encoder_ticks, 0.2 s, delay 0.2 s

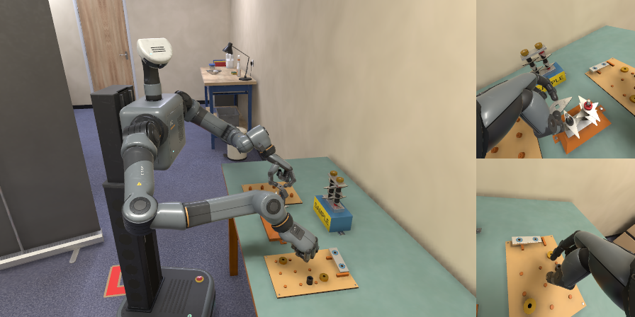R joints 14 64 -23 104 43 -57 68, 613 -370 98, 9 32 -94, 88 -48 -8, 13, tips 17 26 123, 25 67 125, 6 44 75, -13 40 67. L joints 48 26 -56 109 27 -86 89, 551 -75 163, -6 -33 -94, -99 -12 10, 11, tips 17 -27 108, 25 -64 109, 6 -45 64, -14 -43 57. Torso joints 666. Base. Camera 478 -1142 754, -8 91 -40, 100 9 0
2213,2771,1785,3226,2542,1394,2825,13,17,26,123,25,67,125,6,44,75,-13,40,67,2591,2342,1414,3290,2351,1072,3058,11,17,-27,108,25,-64,109,6,-45,64,-14,-43,57,666,0,0,2048

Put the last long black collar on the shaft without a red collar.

2221,2723,1772,3106,2471,1426,2874,13,17,26,123,25,66,125,6,44,75,-13,40,66,2587,2345,1414,3294,2346,1077,3059,0,18,-30,106,24,-59,107,6,-45,64,-13,-43,56,666,0,0,2048
